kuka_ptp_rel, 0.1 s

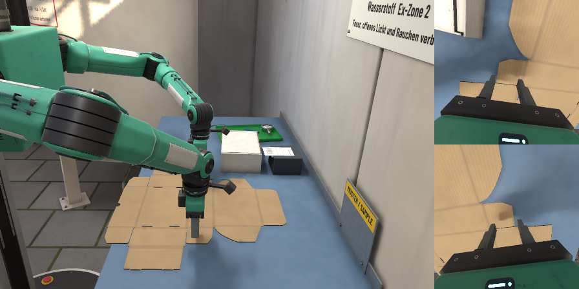R joints 93 33 -123 96 -87 55 -120, 583 -170 48, -2 7 -100, 1 -100 -7, 48. L joints 76 39 -98 96 79 -71 59, 587 173 50, 0 -8 -100, 0 -100 8, 48. Torso joints 683. Base. Camera 619 -969 647, 2 92 -40, 100 -2 2

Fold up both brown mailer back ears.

R: PTP_REL {A1 -0.88, A2 -0.29, A3 -0.19, A4 -0.68, A5 -0.47, A6 -0.63, A7 -0.06}
L: PTP_REL {A1 -0.42, A2 -0.37, A3 -0.66, A4 -0.68, A5 -0.33, A6 0.93, A7 -0.09}
SET_torso({t1 1.3})
